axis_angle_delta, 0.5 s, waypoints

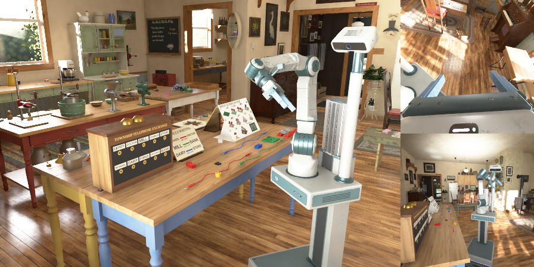R 315 224 483, -35 69 -63, 73 62 28, 110. Base. Camera 1058 1353 746, -30 -91 -27, -95 31 -1

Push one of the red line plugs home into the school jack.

position: -0.1 0.0 0.0
base: 9.1 -1.0 -12.9
